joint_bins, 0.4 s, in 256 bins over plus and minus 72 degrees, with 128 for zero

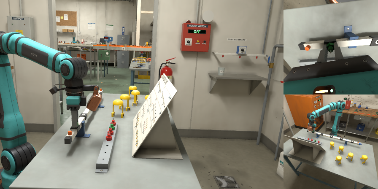R joints 21 -16 118 0 78 -39, 455 -154 90, 0 0 -100, -31 95 0, 22. Camera 865 -1007 446, -16 96 -24, 98 17 4

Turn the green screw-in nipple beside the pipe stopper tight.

128 128 128 128 128 211 0
